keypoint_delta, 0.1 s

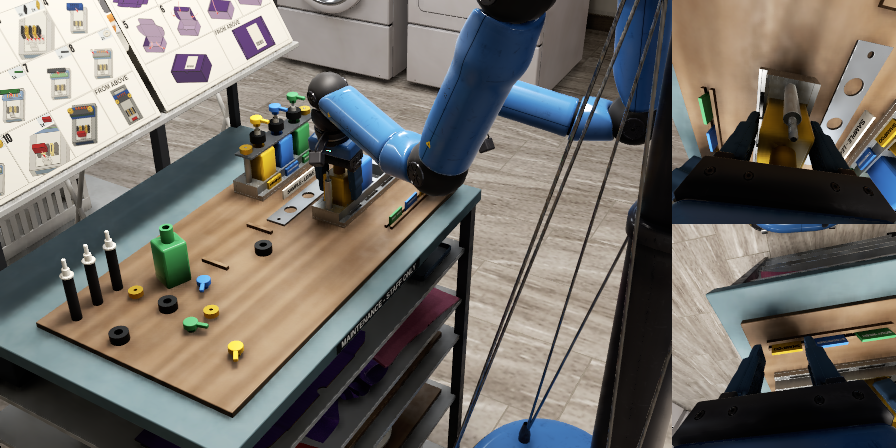R 178 885 1565, -21 97 12, -51 0 -86, 54. L -17 874 1511, 8 99 13, -85 0 53, 64. Base. Camera 941, -2 54 84, 100 3 0

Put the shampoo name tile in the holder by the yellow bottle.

R496510500503501499500501501 L500471500500501500500501500 B500500500
